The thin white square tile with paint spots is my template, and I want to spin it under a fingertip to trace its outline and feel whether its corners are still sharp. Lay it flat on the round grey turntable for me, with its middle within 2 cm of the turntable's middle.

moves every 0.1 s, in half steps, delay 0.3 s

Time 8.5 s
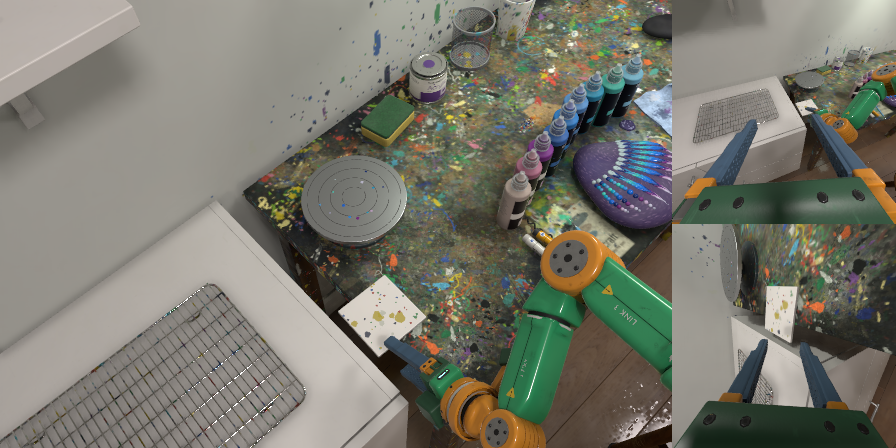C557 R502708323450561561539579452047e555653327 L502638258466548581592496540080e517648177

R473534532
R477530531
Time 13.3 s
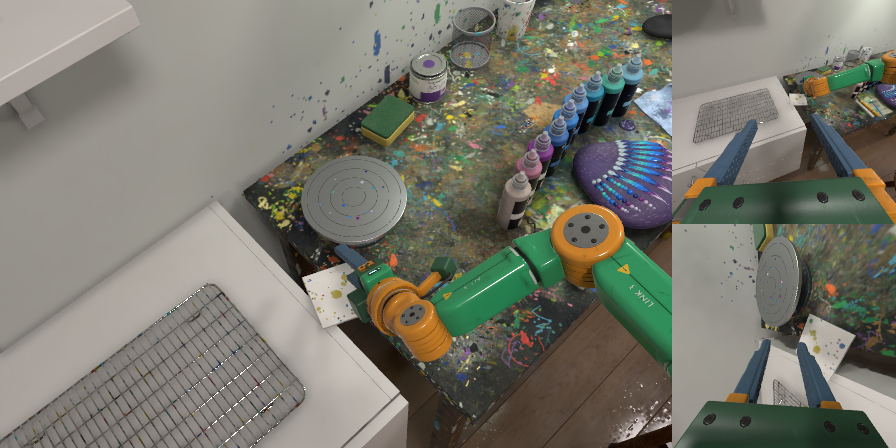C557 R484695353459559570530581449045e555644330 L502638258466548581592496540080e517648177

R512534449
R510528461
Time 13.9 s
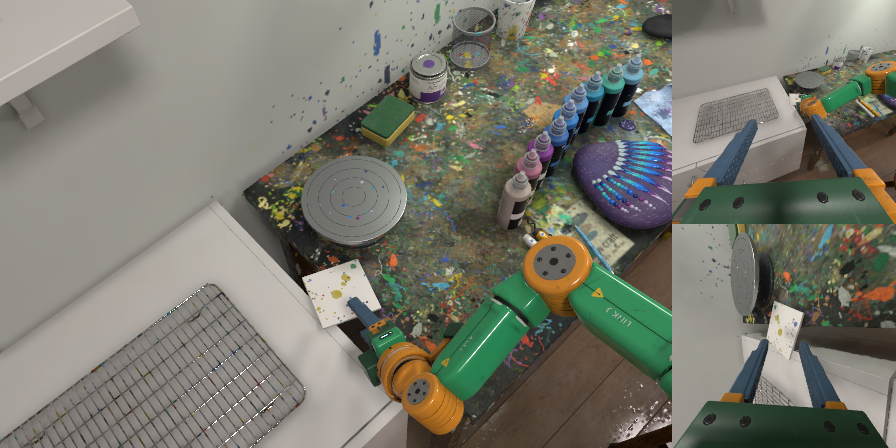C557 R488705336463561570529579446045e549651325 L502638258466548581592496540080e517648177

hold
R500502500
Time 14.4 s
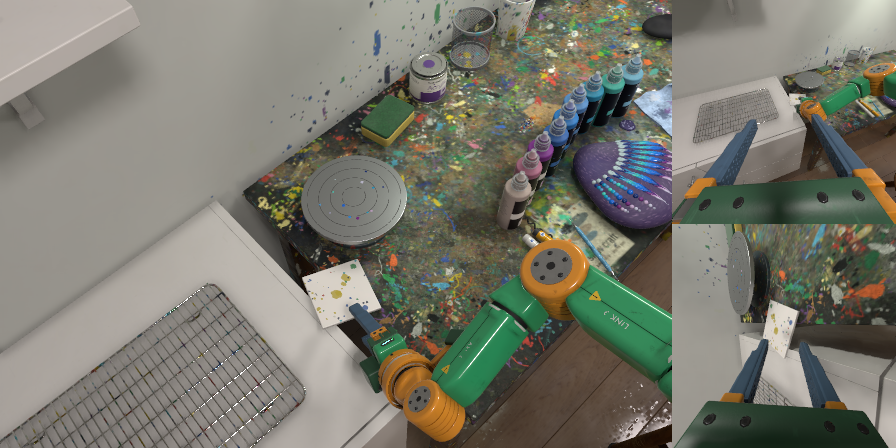C557 R489706335463561570529579446045e548652324 L502638258466548581592496540080e517648177

R479534537
R482528534
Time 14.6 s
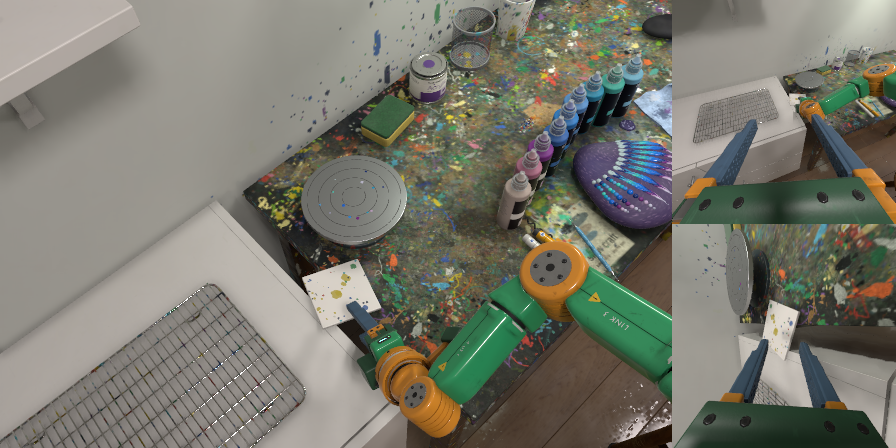C557 R487708338463561570529579446045e548653324 L502638258466548581592496540080e517648177

R486524528
R491518522
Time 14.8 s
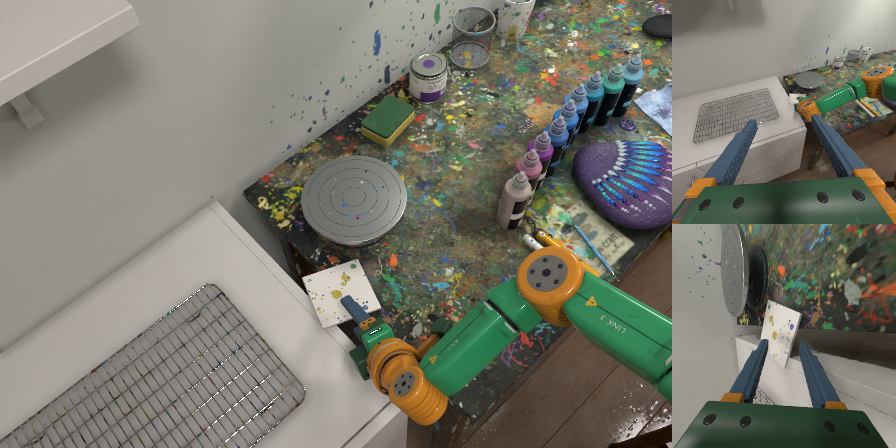C557 R485713342464561570529579446045e547654323 L502638258466548581591496540080e517648177

R493512515
R496500508
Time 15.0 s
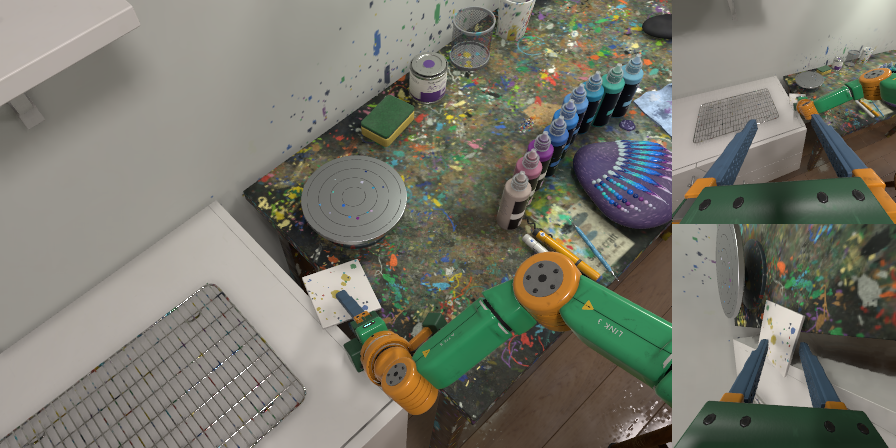C557 R483716346464561570529579446045e547655322 L502638258466548581591496540080e517648177

R499490503500500500489
R500480500e498484505
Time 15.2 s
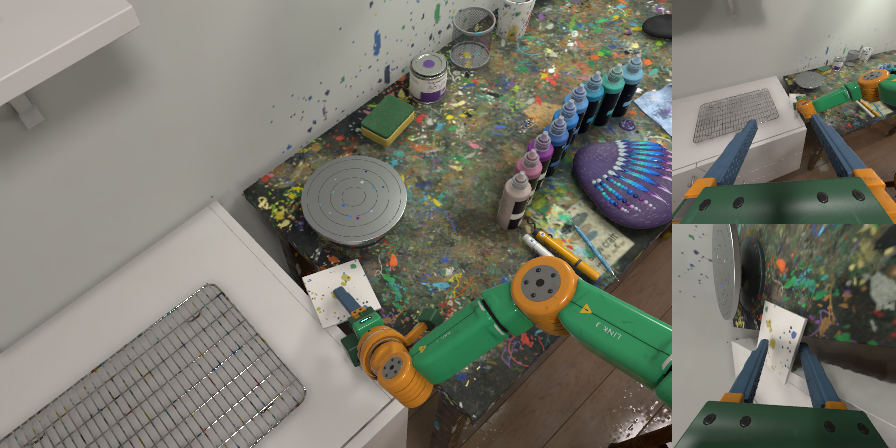C557 R481718348463561570529579446045e546656321 L502638258466548581591496540080e517648177

R502470499501500502483
R501462502
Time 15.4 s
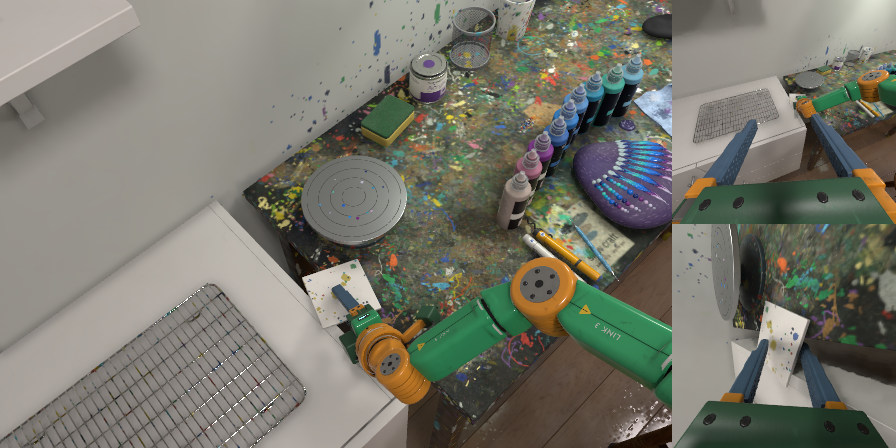C557 R481718349463562570529579446045e546656321 L502638258466548581592496540080e517648177

R498458507500500500491
R495460510
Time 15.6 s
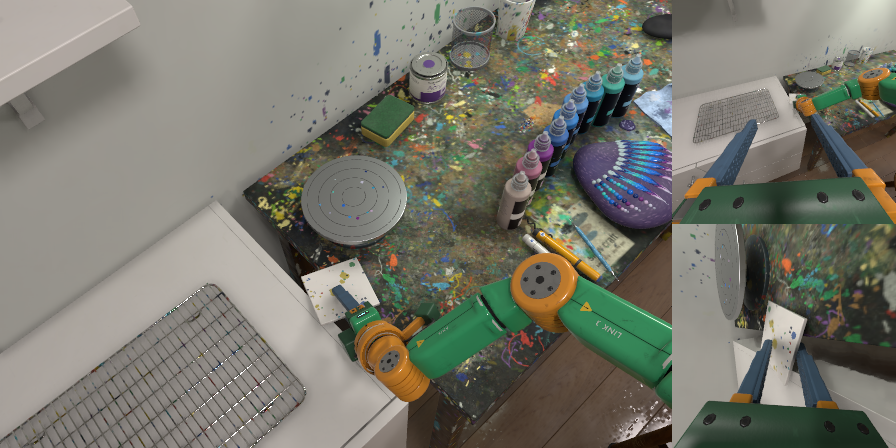C557 R481715349463562570529579446024e546655321 L502638258466548581592496540080e517648177

R495468510
R498480505
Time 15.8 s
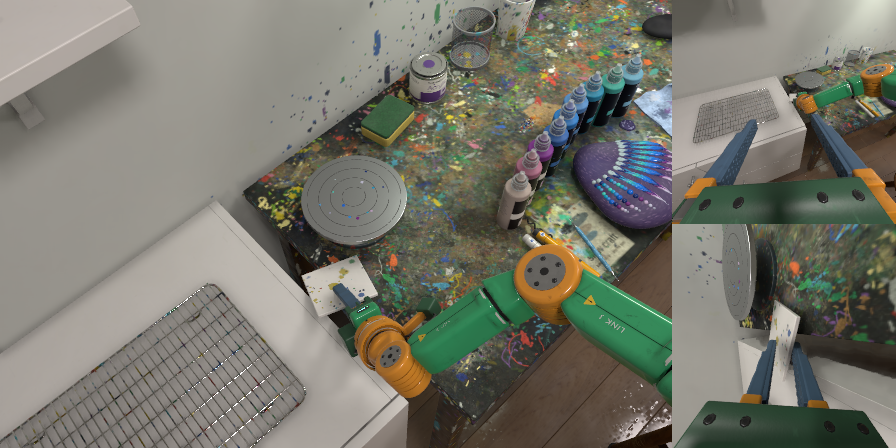C557 R481711349463561570529579446014e547653323 L502638258466548581592496540080e517648177

R501492502
hold
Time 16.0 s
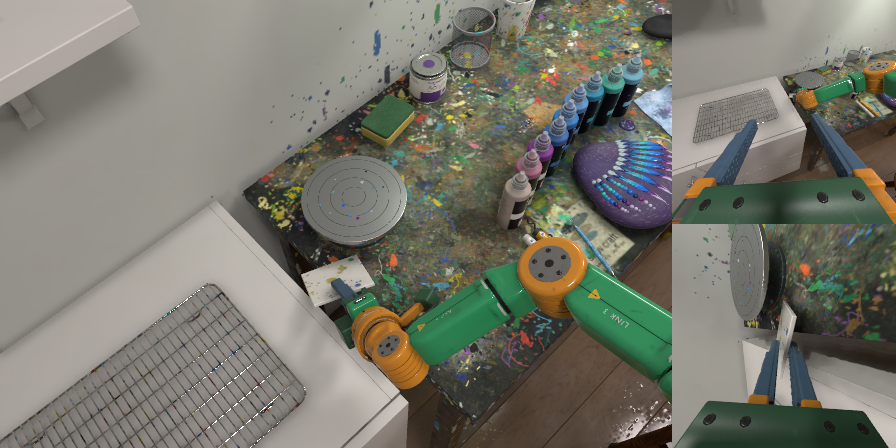C557 R480707351463562569529579446013e547651324 L502638258466548581592496540080e517648177

R501498497500500500487
hold
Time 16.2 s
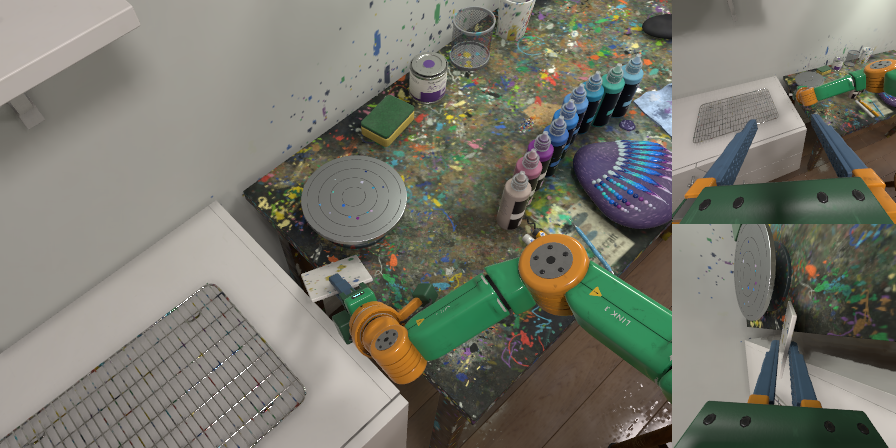C557 R480706351463562569529579446013e547650324 L502638258466548581592496540080e517648177

hold
hold
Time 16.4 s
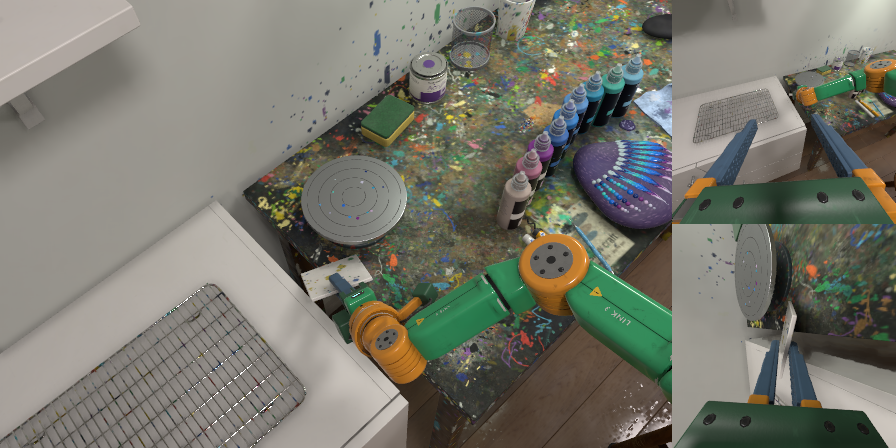C557 R480706351463562570529579446013e547650324 L502638258466548581592496540080e517648177

hold
hold
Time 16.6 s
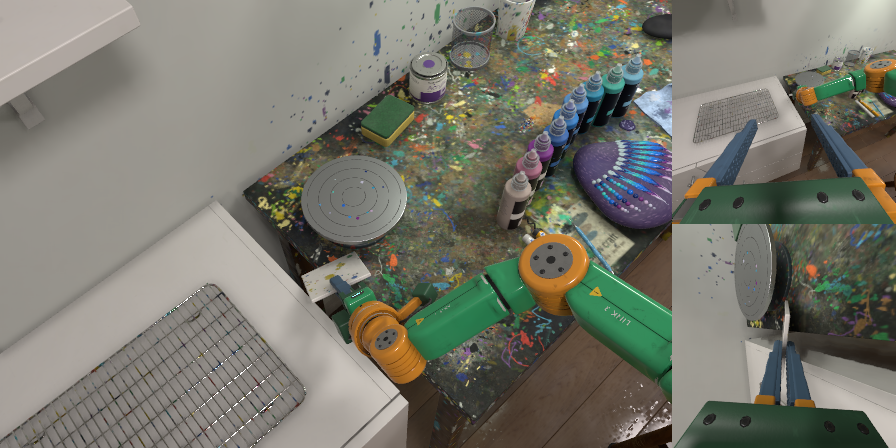C557 R479706351463562569529579446005e547650324 L502638258466548581592496540080e517648177

R509490484501498497500
R519480470504496494500
R529466461511490488500
R533456459514486480500
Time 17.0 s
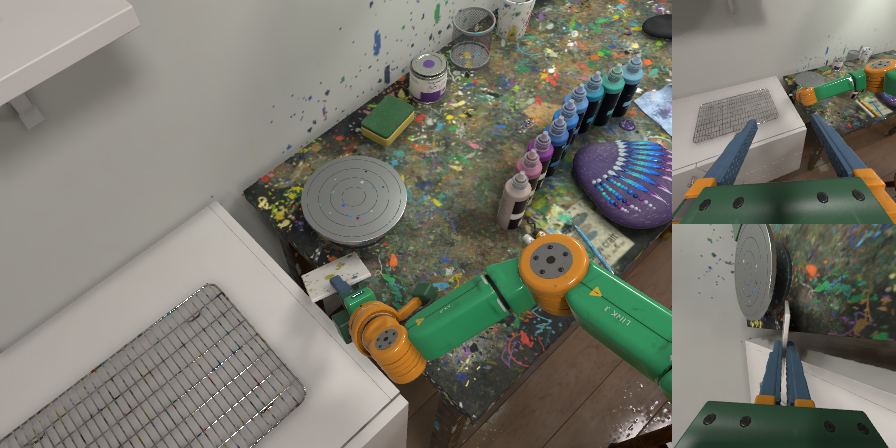C557 R479706351463562570529579446005e547650324 L502638258466548581592496540080e517648177

R533446472517484475500
R530438494518482473500
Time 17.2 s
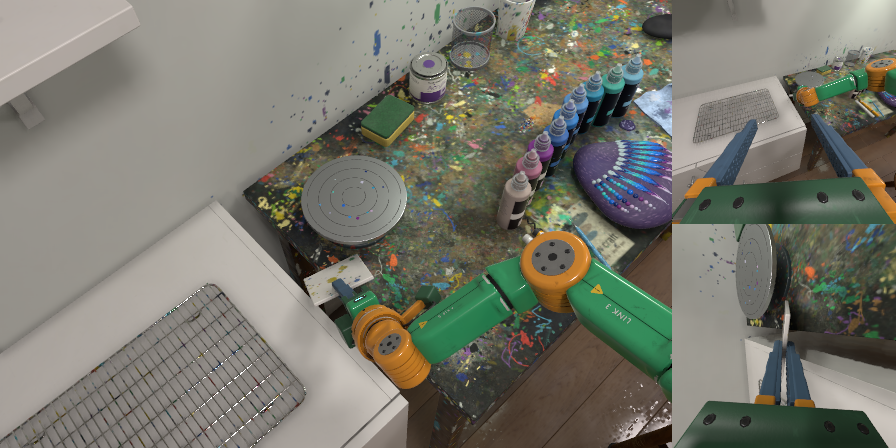C557 R481704348463562570532579447005e548649325 L502638258466548581592496540080e517648177

R524434521518482473500
R521432542519482475500
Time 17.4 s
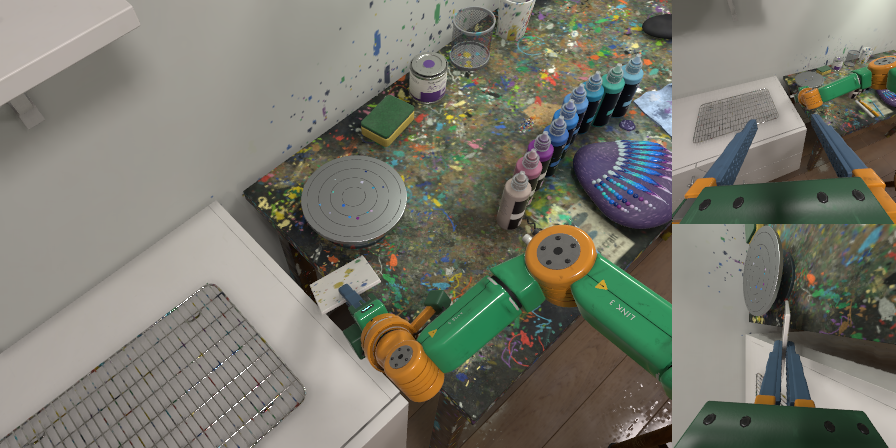C557 R484700344463561570539579453005e549647326 L502638258466548581592496540080e517648177

R518436551519482475500
R515446550522478471500
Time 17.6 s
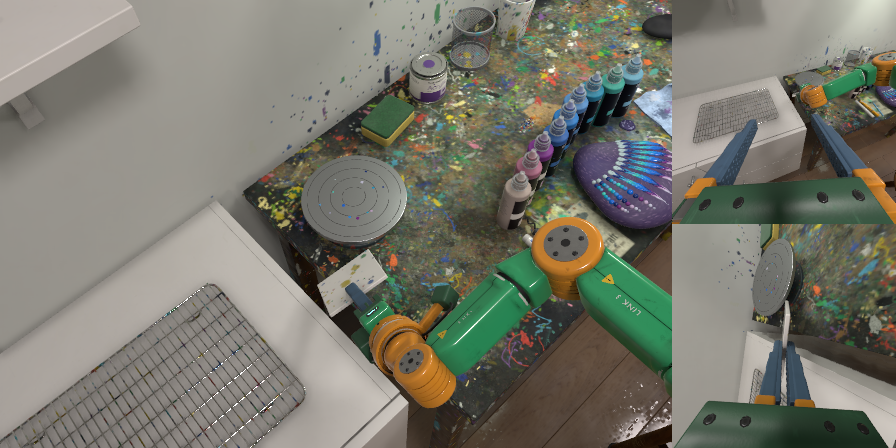C557 R487693343464560572550577461005e551645328 L502638258466548581592496540080e517648177

R508466531529464454500
R503486509535452435500
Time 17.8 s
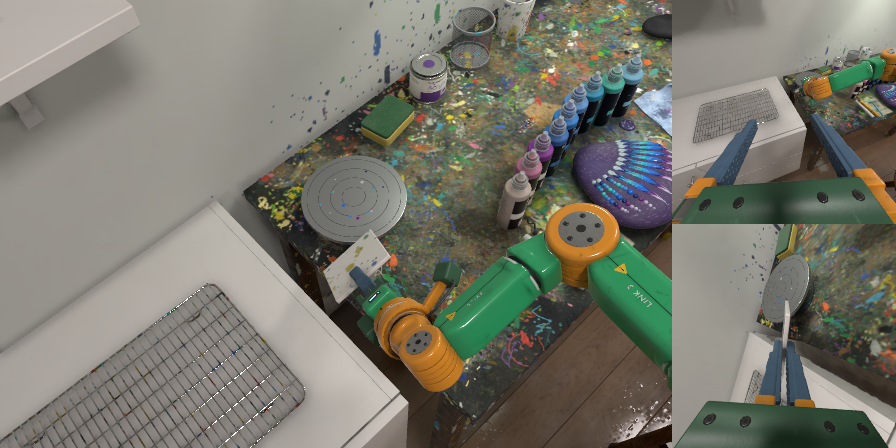C557 R489686347465559573560574469005e554642330 L502638258466548581592496540080e517648177

R501496497535444424500
R501498497537442422500
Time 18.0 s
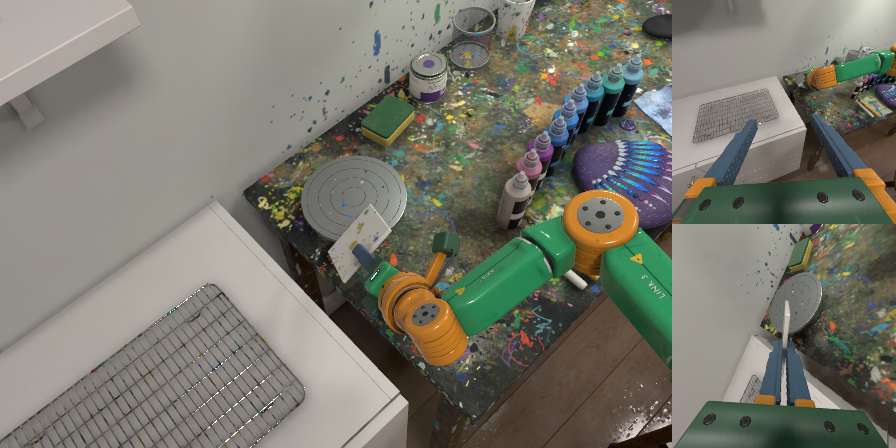C557 R491681353465557574569569480005e557639331 L502638258466548581592496540080e517648177

R502498499537442424500
R504498499537442424500
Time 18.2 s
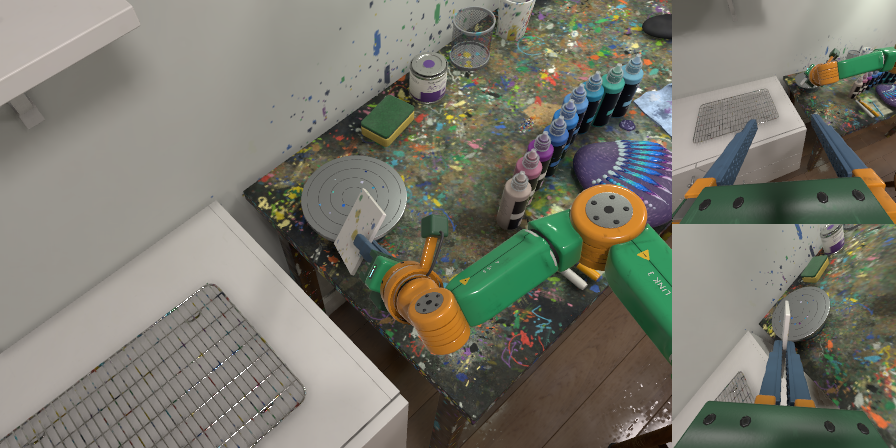C557 R491679355465556575581558495005e558638332 L502638258466548581592496540080e517648177

R503498497535442423500
R501498497535444423500e494488500
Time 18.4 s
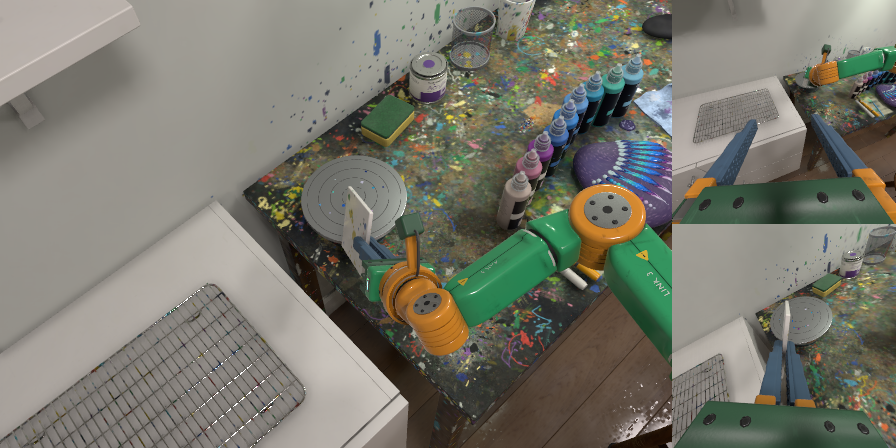C557 R491679355465556575594525525005e558638332 L502638258466548581592496540080e517648177

R501498497537444422500
R502498499536444426500
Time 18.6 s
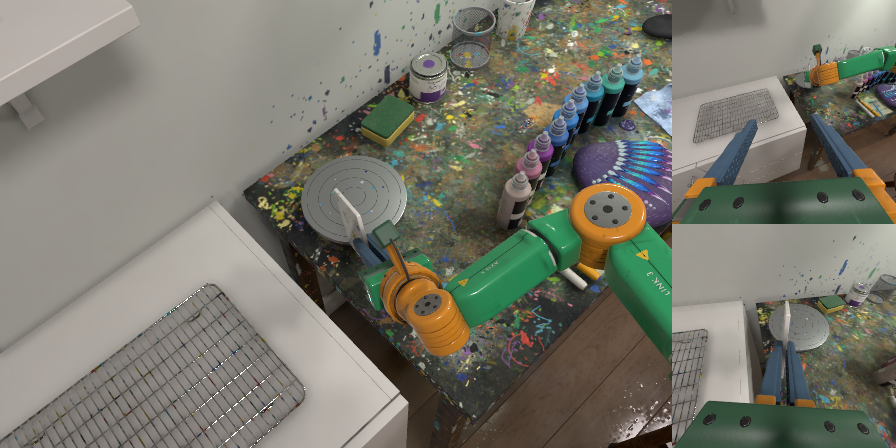C557 R491679355465556575588494546005e558637332 L502638258466548581592496540080e517648177

R506500511527458442500
R510504524518474460500
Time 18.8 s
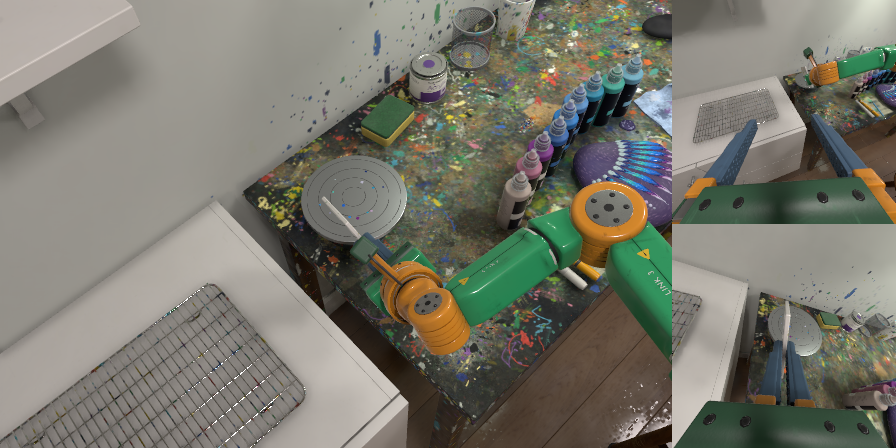C557 R491679355465556575576471558005e558636332 L502638258466548581592496540080e517648177

R514508535515480470500
R514512542516480471500
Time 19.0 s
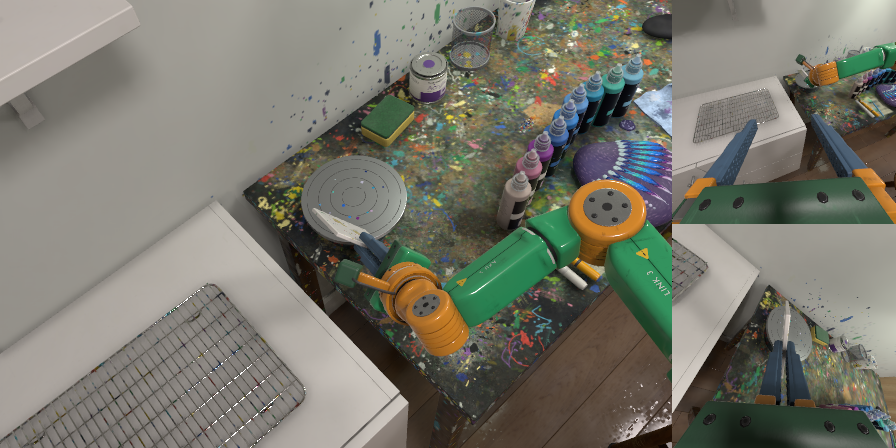C557 R491679355465556575544439566005e558636332 L502638258466548581592496540080e517648177

R514516542514482472500
R514520540514482472500
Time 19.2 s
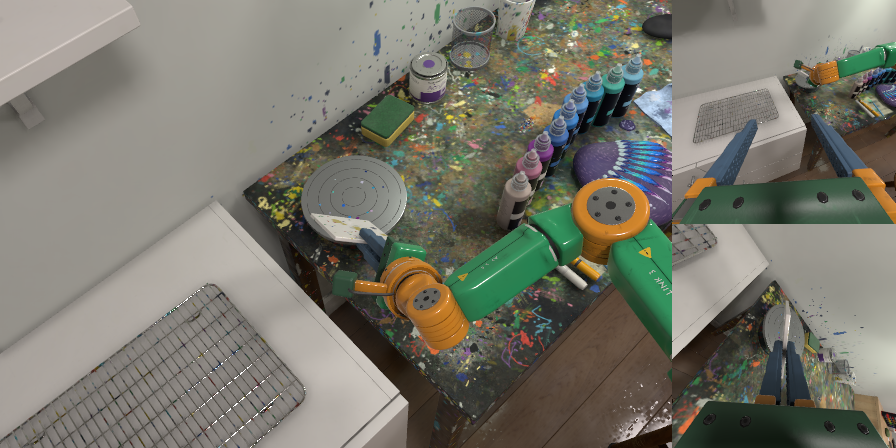C557 R492680357466556575527429565005e559635332 L502638258466548581592496540080e517648177

R512522536514482472500
R510524530514484472500
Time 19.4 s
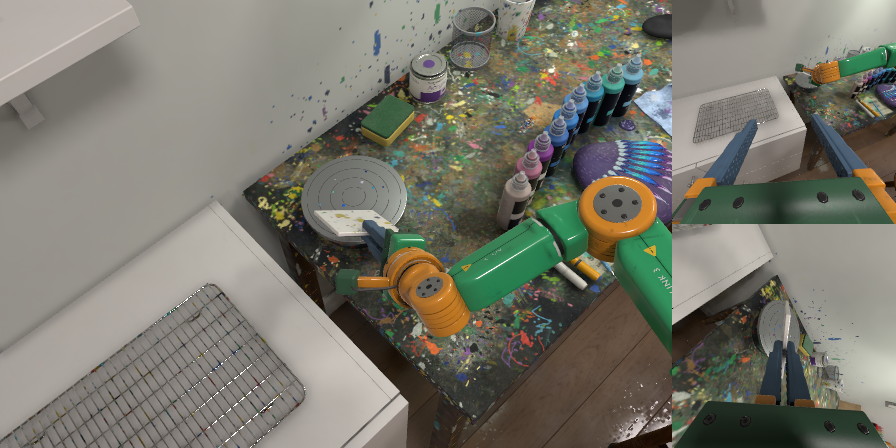C557 R493681362466555576514423563005e561636333 L502638258466548581592496540080e517648177

R510522522513486476500
R508516516509488482500
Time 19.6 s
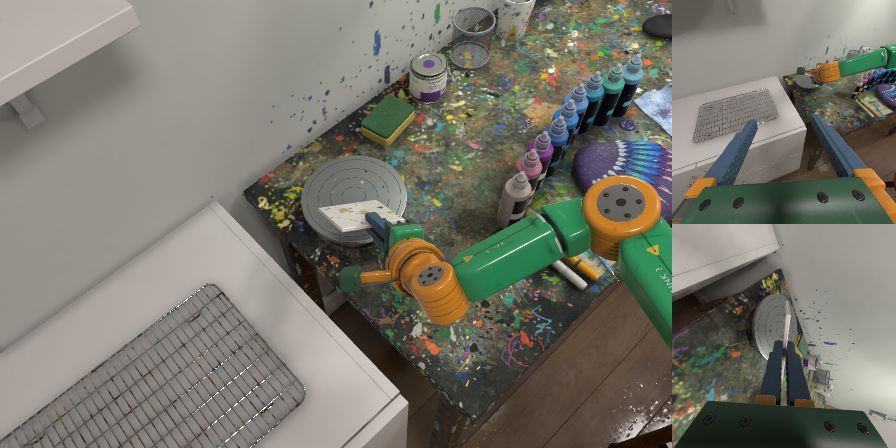C557 R494684367467555576502420559005e562636333 L502638258466548581592496540080e517648177

R505506509505494490500
hold
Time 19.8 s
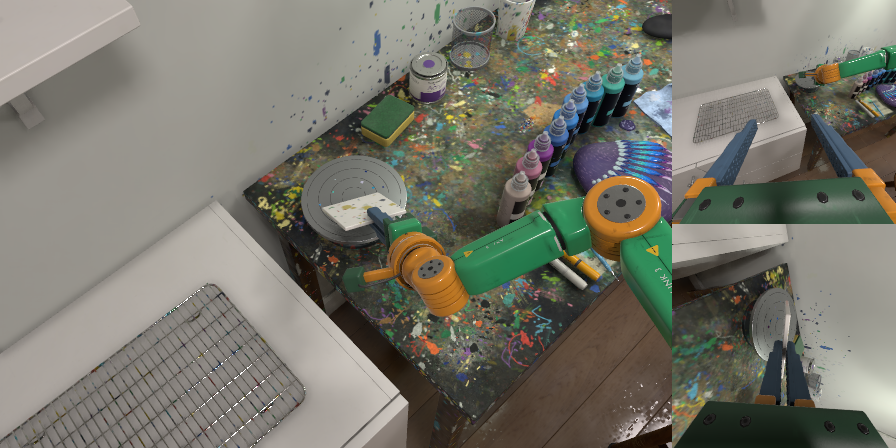C557 R495686370468555577490417555005e562637333 L502638258466548581592496540080e517648177

hold
hold
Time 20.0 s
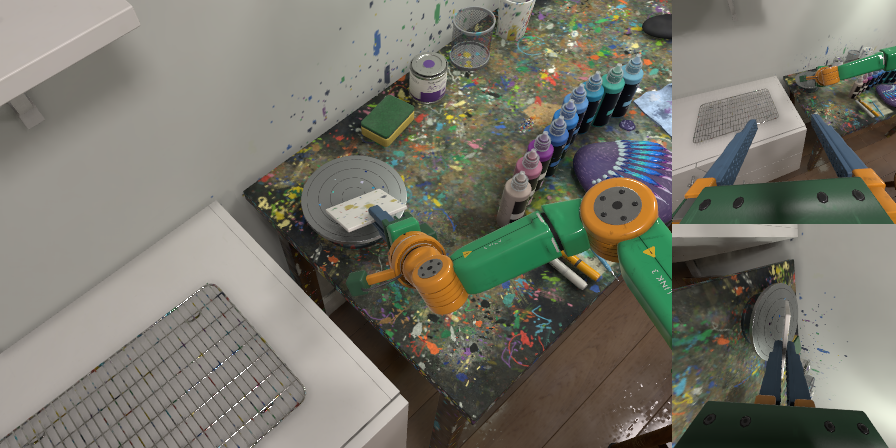C557 R495689372468555577481416551005e562637333 L502638258466548581592496540080e518648177

hold
R502508499
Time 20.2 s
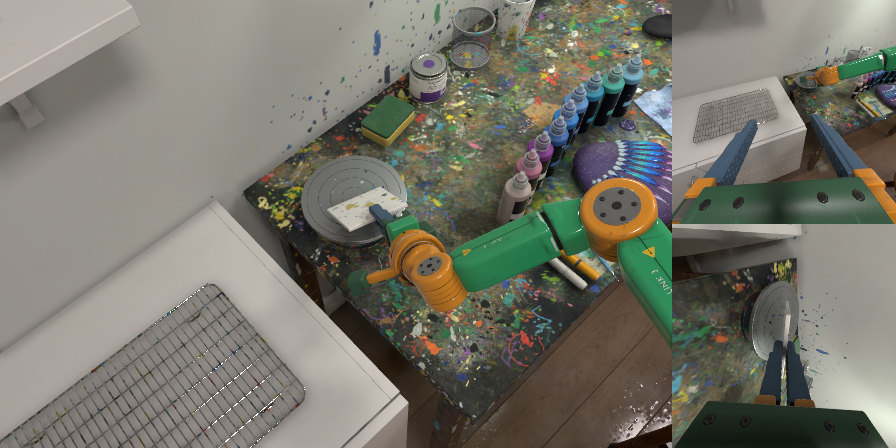C557 R496689373469555578480416551005e562637333 L502638258466548581592496540080e518648177

R501516502
R500516500500498500500
R499512498500498500515
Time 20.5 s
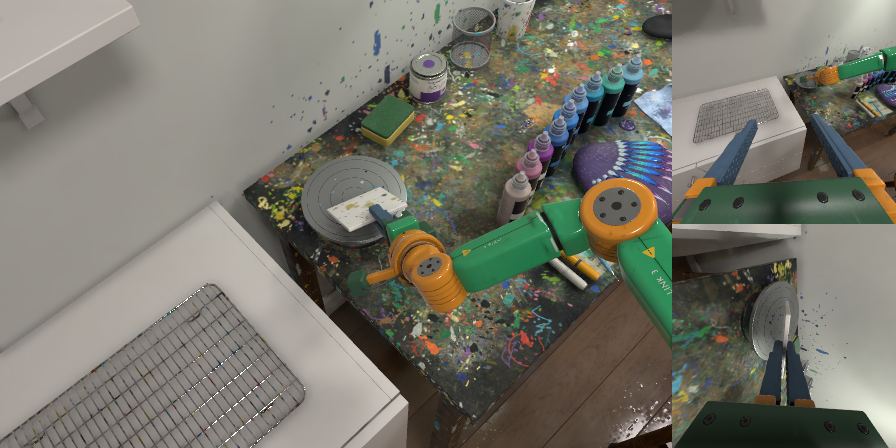C557 R495689373469555578480416551005e562637333 L502638258466548581592496540080e518648177

hold
R503502497
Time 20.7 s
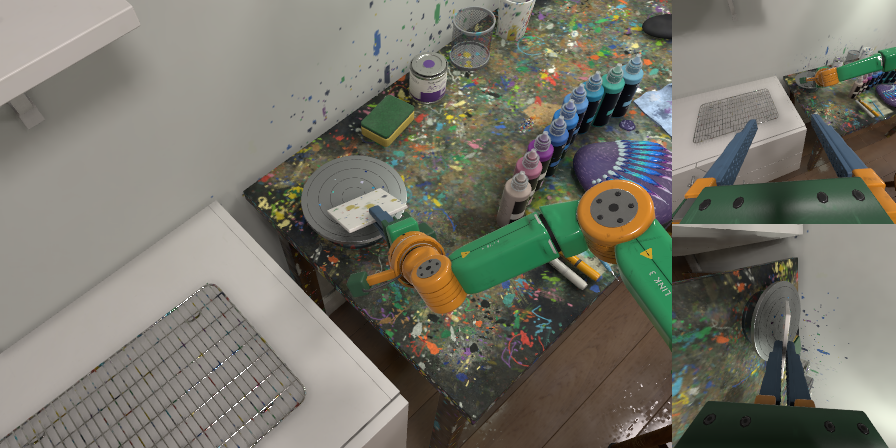C557 R496690373469554578480416551005e561638333 L502638258466548581592496540080e517648177

hold
R503500497500500500516
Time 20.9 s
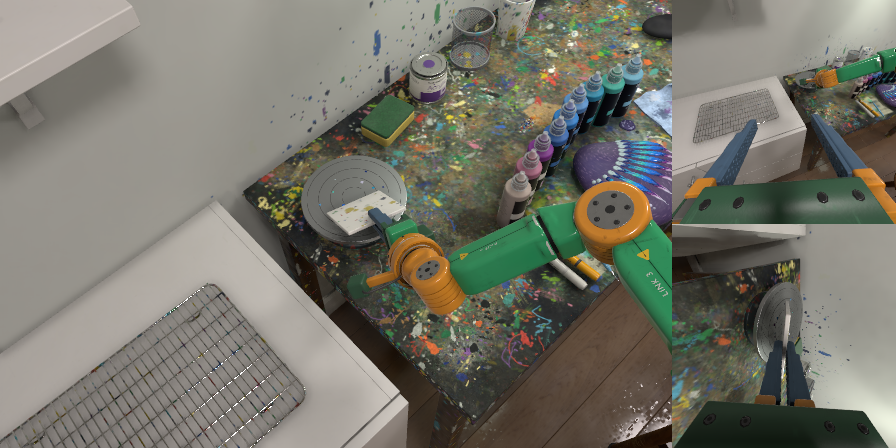C557 R495692373468554578479416550005e561638333 L502638258466548581592496540080e517648177

R502508495
R504520492500500500510
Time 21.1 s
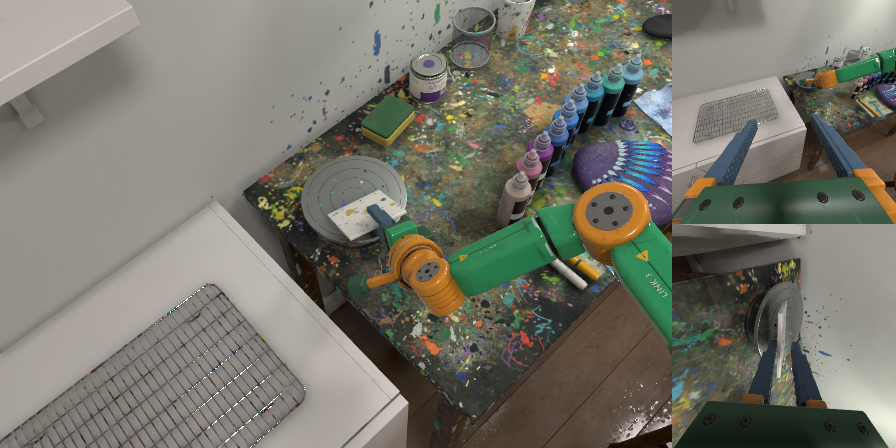C557 R495693373468554578479416550020e561638332 L502638258466548581592496540080e517648177

R504528492
R504530494
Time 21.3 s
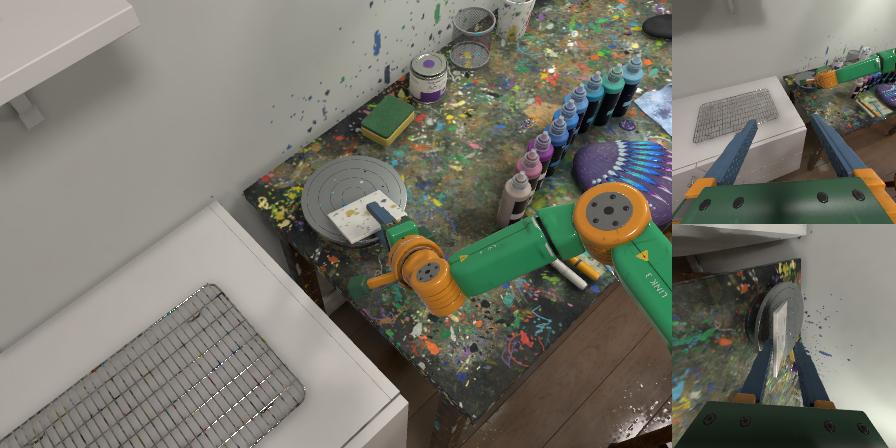C557 R495693373468555577479416551036e561638332 L502638258466548581592496540080e517648177

R504528494
R506524487
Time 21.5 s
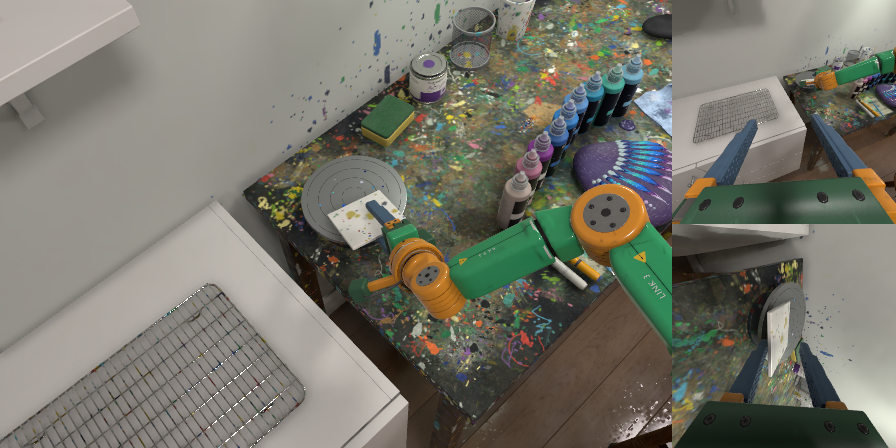C557 R495695373468555578479416551047e560639332 L502638258466548581592496540080e517648177

R511506475
R516484465
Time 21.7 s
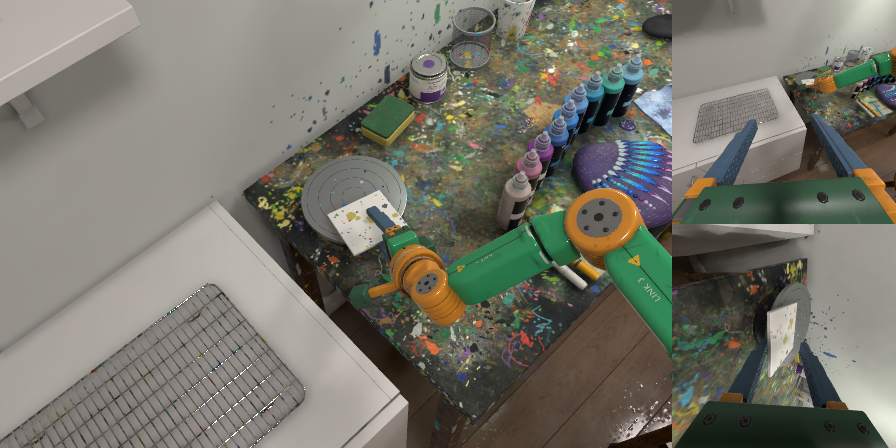C557 R496699372468555578479416551047e559640332 L502638258466548581592496540080e517648177

R516468467503500501500
R511462477
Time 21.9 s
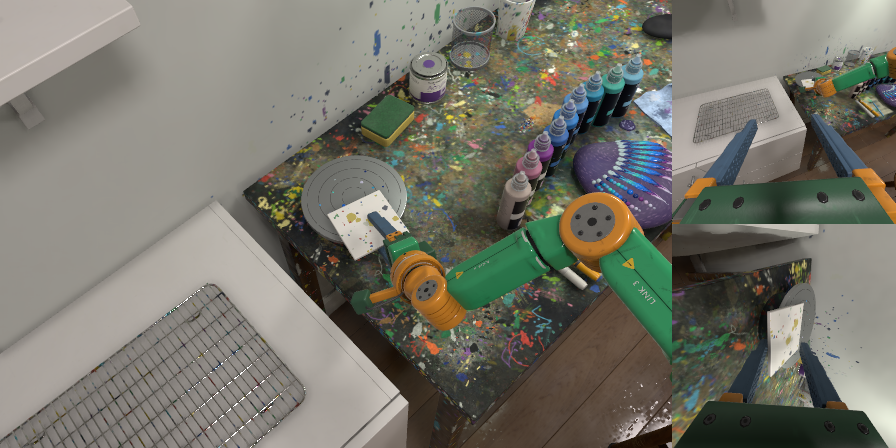C557 R496702371468555578479416551046e558641331 L502638258466548581592496540080e517648177

R500460500505500502500
R487462524507500502500
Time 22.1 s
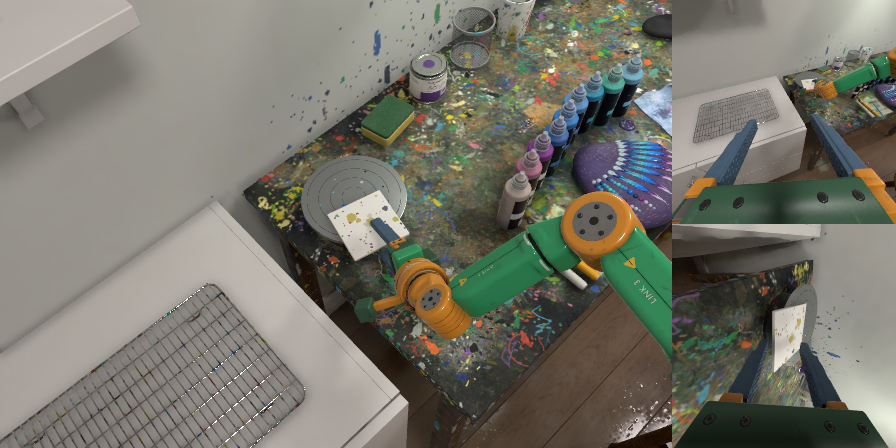C557 R497700368468555577479416551046e559640332 L502638258466548581592496540080e517648177

R477476544507502502500
R471490552505500502500
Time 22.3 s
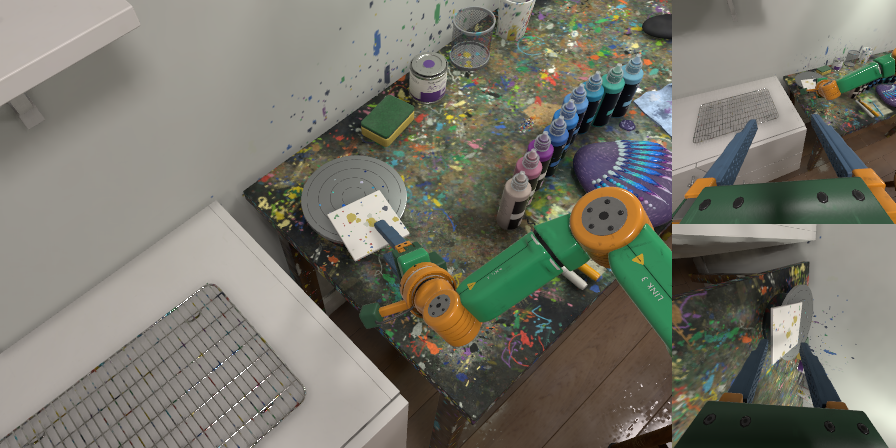C557 R499696365468554578480416550046e561639332 L502638258466548581592496540080e518648177

R476502546505500502500
R484510533
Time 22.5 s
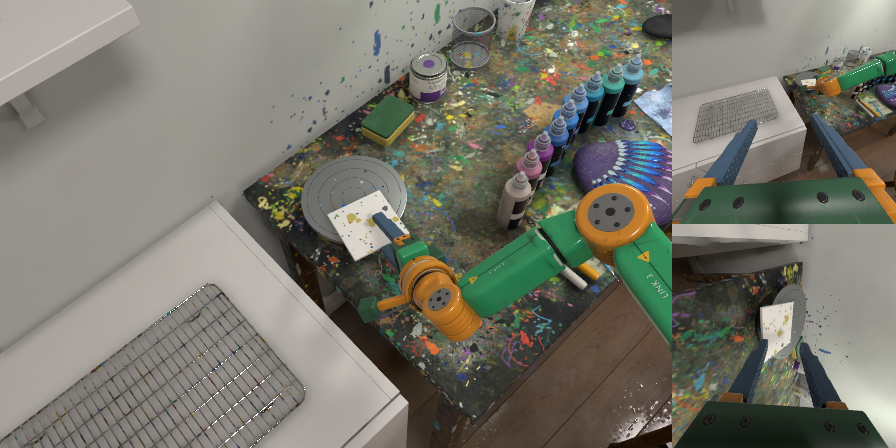C557 R497693368467552579480414548046e561639333 L502638258466548581592496540080e518648177

R493516515
R501516502e488502496
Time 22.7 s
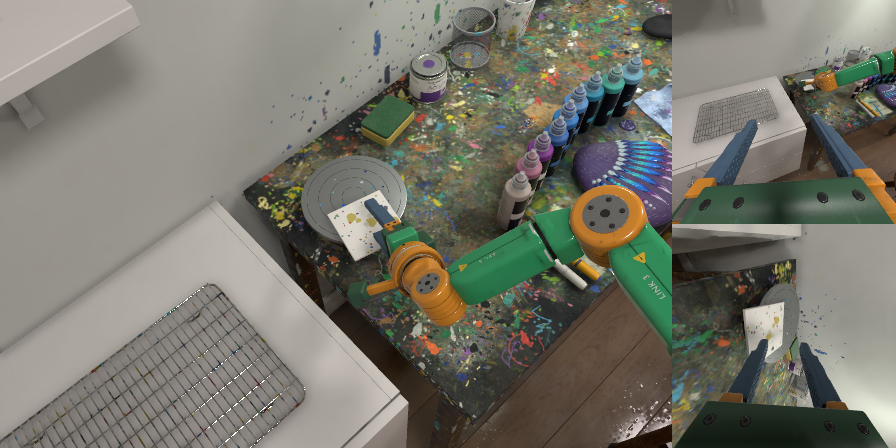C557 R494692374467550580481414546046e559639332 L502638258466548581592496540080e517648177

R503510497
hold
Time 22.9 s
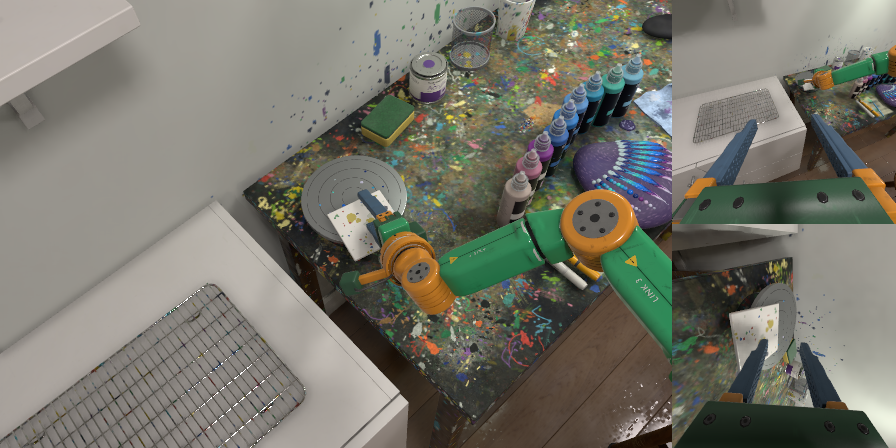C557 R492693377468549581481413546046e557640331 L502638258466548581591496540080e517648177

R501500497
hold
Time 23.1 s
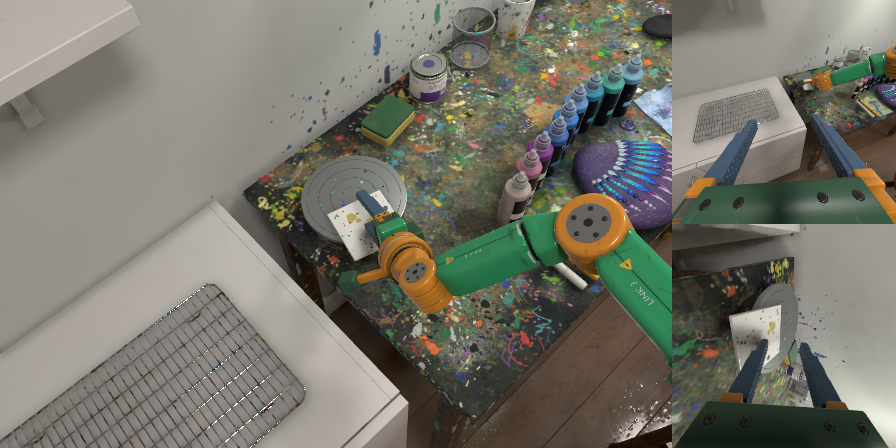C557 R492695378467549581481413545046e556640331 L502638258466548581591496540080e517648177

hold
R499502503
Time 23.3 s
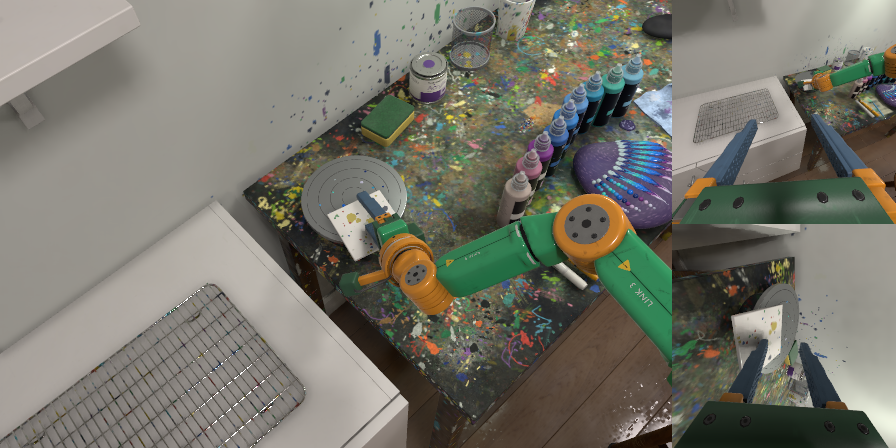C557 R492695378467549581482413545046e556640331 L502638258466548581592496540080e517648177

R497506510
R493506522
R488506532
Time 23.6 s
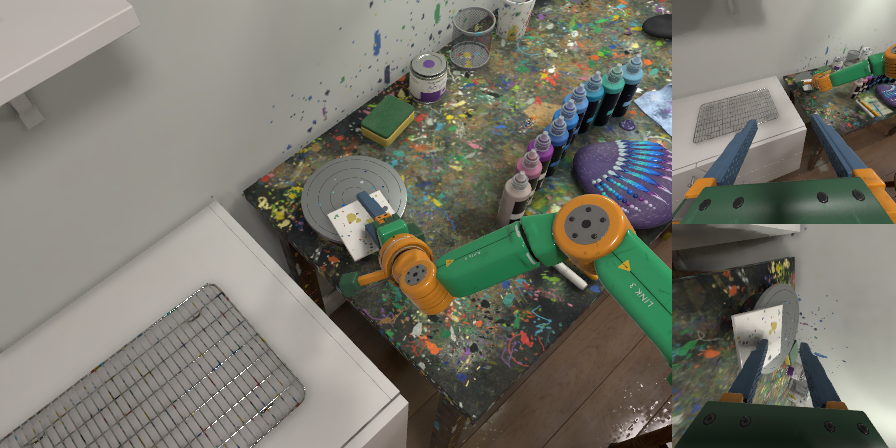C557 R492695378467549581482413545046e556640331 L502638258466548581592496540080e517648177

R485506541
R483506544
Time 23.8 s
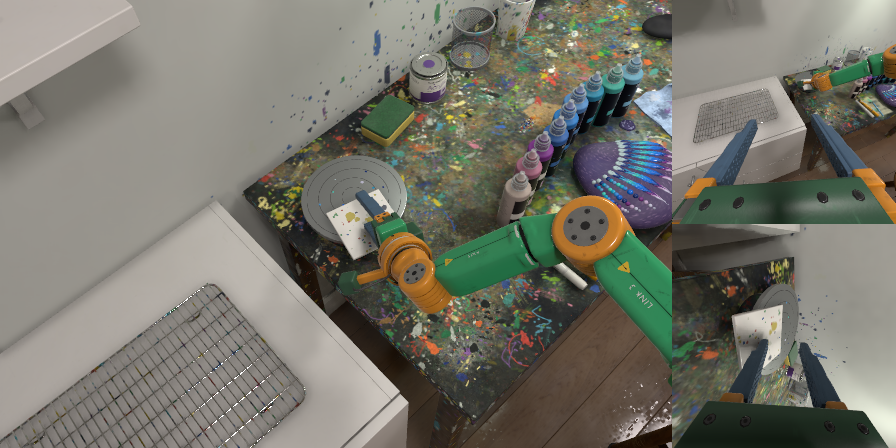C557 R491695379467549581482413545046e555640330 L502638258466547581592496540080e517648177

R483506544
R486504539
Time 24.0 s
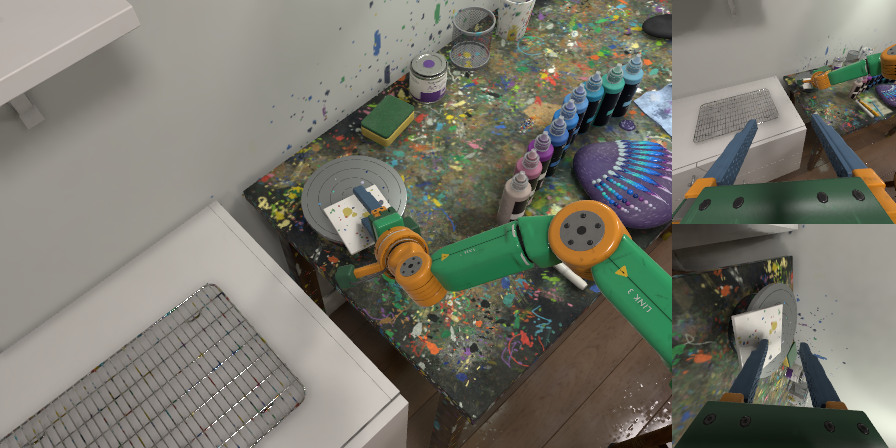C557 R490696382467549581482413545045e553641330 L503638258466547581592496540080e517648177

R489504529
R493504523
